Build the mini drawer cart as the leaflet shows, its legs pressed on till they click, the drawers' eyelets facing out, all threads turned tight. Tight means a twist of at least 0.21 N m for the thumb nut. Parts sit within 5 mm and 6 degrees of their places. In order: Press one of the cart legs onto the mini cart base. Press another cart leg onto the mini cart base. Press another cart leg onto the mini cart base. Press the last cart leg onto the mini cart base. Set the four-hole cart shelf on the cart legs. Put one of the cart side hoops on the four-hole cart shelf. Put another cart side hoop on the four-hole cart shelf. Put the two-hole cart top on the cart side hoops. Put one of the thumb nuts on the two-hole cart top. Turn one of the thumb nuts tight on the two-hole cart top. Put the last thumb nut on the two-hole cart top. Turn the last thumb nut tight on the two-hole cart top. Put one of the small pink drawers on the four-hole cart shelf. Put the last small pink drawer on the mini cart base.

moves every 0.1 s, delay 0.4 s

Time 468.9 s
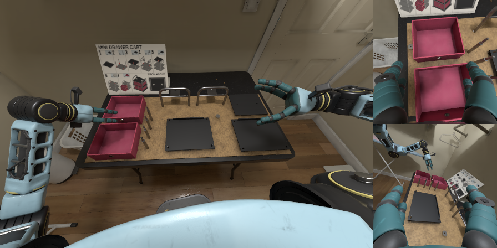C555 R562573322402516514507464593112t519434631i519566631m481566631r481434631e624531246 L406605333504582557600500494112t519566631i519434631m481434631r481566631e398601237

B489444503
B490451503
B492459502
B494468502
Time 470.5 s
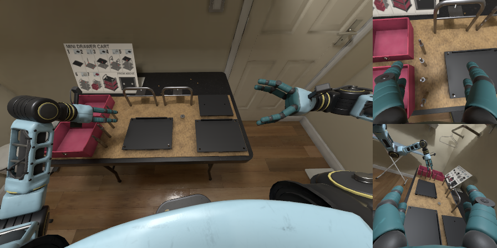C555 R562573323402516514507464593112t519434631i519566631m481566631r481434631e623531246 L405605333504582557600500494112t519566631i519434631m481434631r481566631e397601237

L487520466498494500500t500488500i500512500m500512500r500488500
L484525457498493500500t500489500i500511500m500511500r500489500
L482528452497492500500t500489500i500511500m500511500r500489500
L482528453497492500500t500489500i500511500m500511500r500489500
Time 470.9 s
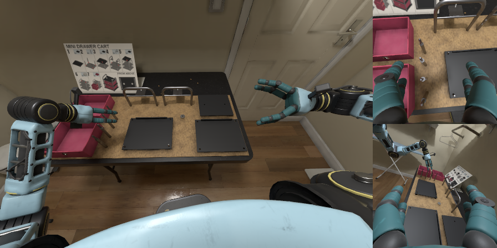C555 R562573322402516514507464593112t519434631i519566631m481566631r481434631e623531246 L405606331503582557600500495105t519560631i519439631m481439631r481561632e398601235

L485524460497493500500t500489500i500511500m500511500r500489500
L488518469498494501500t500489500i500511500m500511500r500489500
L492511481t500489500i500511500m500511500r500489500
L496506490t500489500i500511500m500511500r500489500
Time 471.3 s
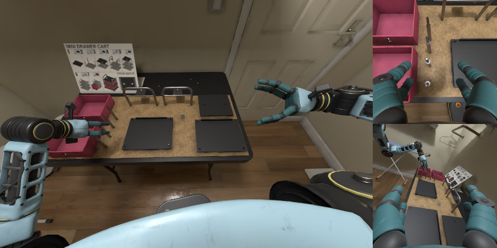C555 R562573323402516514507464593112t519434631i519566631m481566631r481434631e623531246 L400614318499583556600499503078t519546631i519452631m481452631r481548631e399604219

Lt500489500i500512500m500512500r500488500
Lt500495500i500511500m500511500r500489500
Lt500495500i500506500m500505500r500494500
Lt500496499i500505499m500505499r500495499
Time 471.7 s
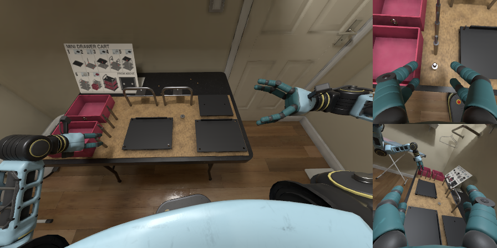C555 R562573323402516514507464593112t519434631i519566631m481566631r481434631e623531247 L397619310495584554600500508053t519533631i519464632m481464631r481536632e402605211

L500500499t500498499r500497499
L500507500i500501500m500502500r500499500
L501515501500500499500t500501500
L502522502
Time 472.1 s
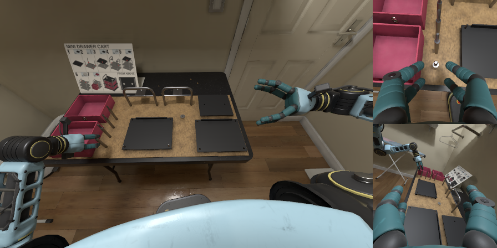C555 R562573323402516514507464593112t519434631i519566631m481566631r481434631e623531247 L397619310495584554600500508036t519526631i519473631m481473631r481526632e402605211

L502525502
L502524502
L502521502
L501513501
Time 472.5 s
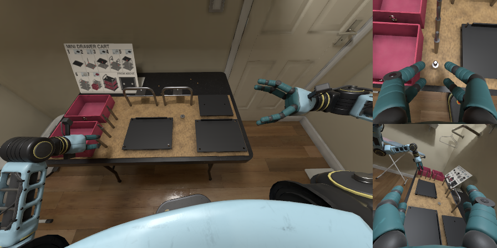C555 R562573323402516514507464593112t519434631i519566631m481566631r481434631e623531247 L397623310496584554600500508035t519525631i519474631m481475631r481525631e403605210

L501507500
hold
hold
hold
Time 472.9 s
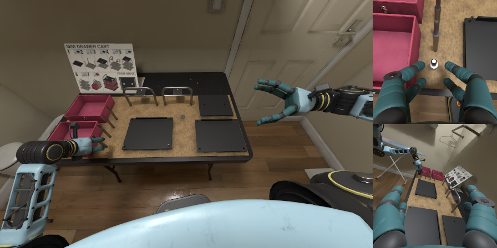C555 R562573323402516514507464593112t519434631i519566631m481566631r481434631e623531247 L397630311496584554600499508035t519525631i519474631m481475631r481526631e405607209

Lt500496501i500506500m500506500r500494500
hold
Lt500495500i500506500m500506500r500494500
Lt500494500i500506500m500506500r500494500
Lt500494500i500506500m500506500r500494500
